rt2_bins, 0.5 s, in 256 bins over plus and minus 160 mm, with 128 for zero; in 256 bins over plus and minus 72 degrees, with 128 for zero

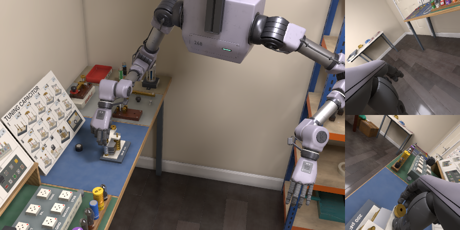R 370 -347 104, 0 -1 -100, 97 25 -1, 29, tips 15 25 125, 22 69 125, 5 69 125, -11 40 65, -27 37 58. L 328 449 126, 0 0 -100, -100 0 0, 96, tips 15 12 123, 26 -105 124, 5 -106 125, -16 -106 122, -40 -102 103. Base. Camera 1492 469 1158, -76 -34 -56, -43 90 4

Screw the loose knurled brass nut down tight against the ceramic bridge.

0 127 128 128 128 128 230 185 128 130 128 128 126 128 128 127 128 128 128 129 128 128 128 128 128 128 128 128 128 0 128 128 128 128 128 128 128 128 128 128 128 128 128 128 128 128 128 128
